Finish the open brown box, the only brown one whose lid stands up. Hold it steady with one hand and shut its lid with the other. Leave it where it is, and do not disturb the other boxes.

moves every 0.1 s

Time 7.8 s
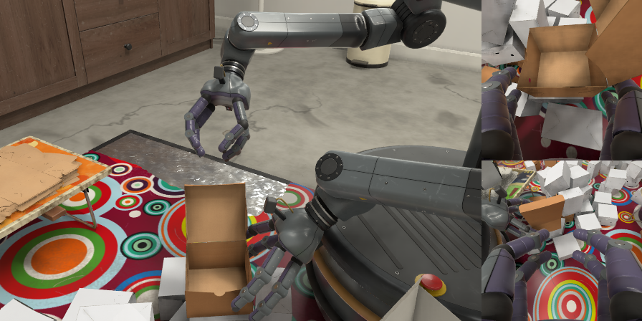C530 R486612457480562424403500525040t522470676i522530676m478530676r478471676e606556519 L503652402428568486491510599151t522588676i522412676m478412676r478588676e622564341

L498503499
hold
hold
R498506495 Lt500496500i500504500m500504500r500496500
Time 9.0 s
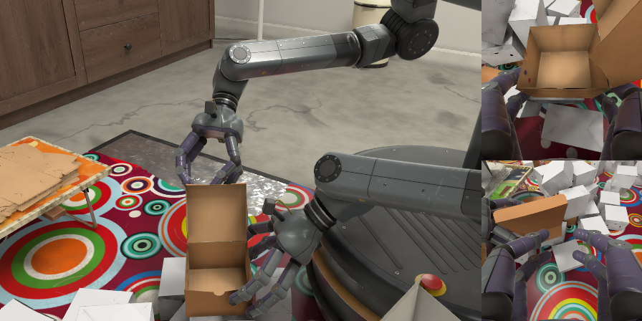C530 R482625438481561424403500525040t522471676i522530676m478530676r478470676e599562511 L503652401428568487491510599123t522572676i522430676m478432676r478571676e621564341

R499499472 Lt500498501i500513501m500512501r500485501
R501490472501500500500e499504487 Lt500494501i500514501m500512501r500485501
R502485471502499500500 Lr500485502
R504487467503500500500
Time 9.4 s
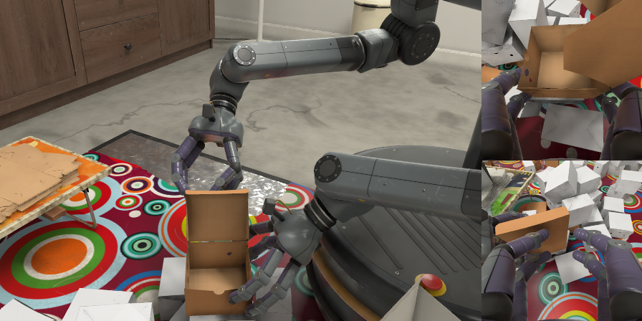C530 R483620425481563425403500524040t522471676i522530676m478530676r478470676e598563506 L503652401428568487491510599117t522570677i522433676m478435677r478571676e621563341

R504493464503500499500
R504501464502500499500
R503508464502500500500
R504515466503500500500
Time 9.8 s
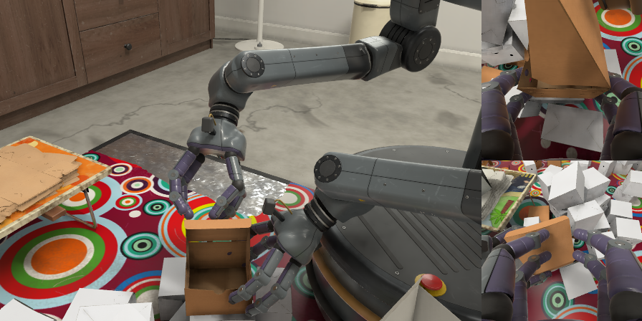C530 R485622409482566427403500524040t522471676i522530676m478530676r478470676e596566499 L503652401428568487491510599117t522570677i522433676m478436677r478571676e621564341

R504517467503500499500
R503518472503500499500
R502517478503501500500
R502515484
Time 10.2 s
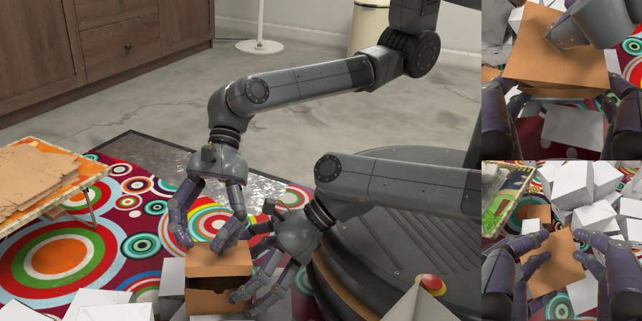C530 R486629398482569430403500525040t522471676i522530676m478530676r478470676e594567491 L503652401428568487491510599117t522570677i522433676m478436677r478571676e621564341

R502512488501500500500
R501511492
R500510495501500500500
R501509497
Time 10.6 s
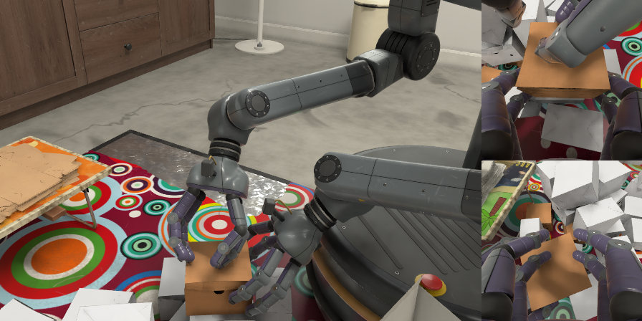C530 R486633395483570431403500524040t522471676i522530676m478530676r478470676e592568488 L503652401428568487491510599117t522570677i522433676m478436677r478571676e621564341

R501508498
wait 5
Rr500500501 L501501501
hold
Rm500500501
hold
hold
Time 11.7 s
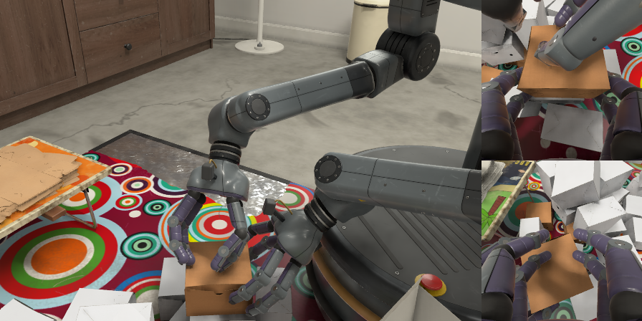C530 R486634395483570431403500524040t522471676i522530676m478529676r478470676e592568488 L503652401428568487491509599117t522570677i522433676m478436677r478571676e621563341

R497494501t500491500i500509500m500510500r500490500 Lt500499500i500505501m500504500r500493501
R494486503t500483500i500517500m500521500r500479500 Lt500501500i500501500m500500501r500500501
R493478508t500482500i500519500m500521499r500480499 Lt500502500i500498500m500498500r500501500
R494475513t500488500i500513500m500513499r500488499 Lt500503500i500497500m500497500r500502500
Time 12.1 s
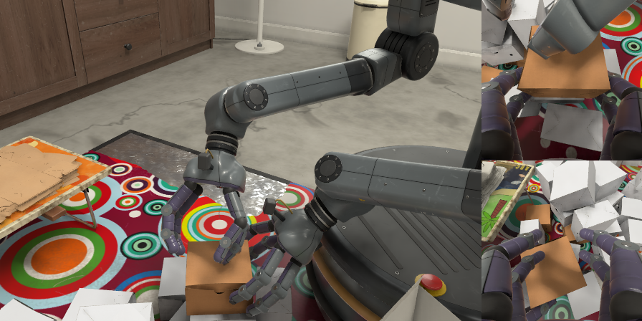C530 R484628396482570431403500524069t522456676i522543676m478545676r478454676e592568489 L504652402428568487491510599120t522571677i522432676m478434677r478573676e621564341

R495474518m500504500e502499507 Lt500504500i500496500m500497500r500503500
R496474521 L500500500t500507500i500490500m500489500r500508500
R497475523 L502496500t500513500i500483500m500481500r500514500
R498476523 L506491500t500511499i500485500m500483499
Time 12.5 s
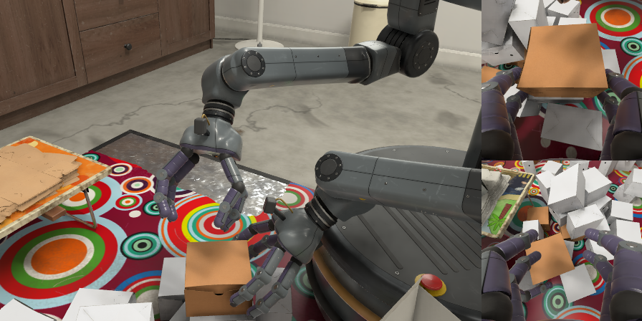C530 R482616405482570431403500525080t522451676i522549676m478550676r478450676e593567494 L504651402428568487491510599140t522580677i522421676m478422677r478582676e622563340

R499480521 L511484501t500508499
R500484519 L515479502t500503499r500501500
R499487516 L520474502
R499490512 L523470502
